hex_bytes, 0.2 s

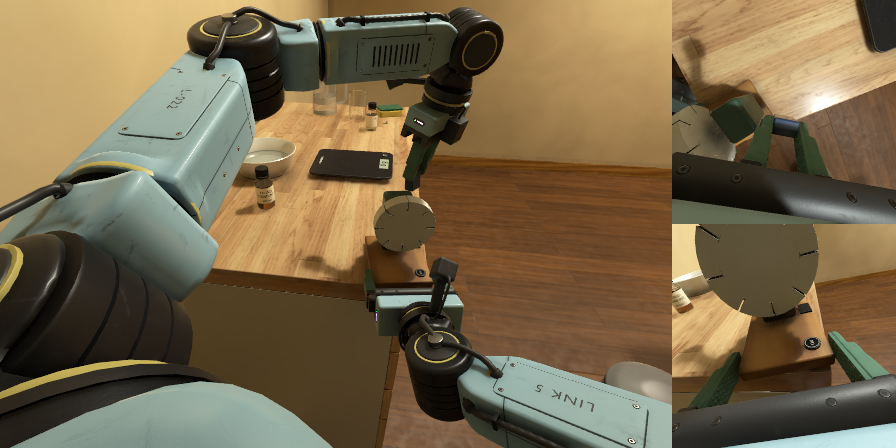R 109 384 398, -2 26 96, 100 -1 2, 100. L 141 254 534, -16 97 16, 68 -1 73, 25. Camera 399, 0 57 82, 100 0 0

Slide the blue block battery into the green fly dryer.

8008018008008008002EF6767C981C8FA8454CCFF0
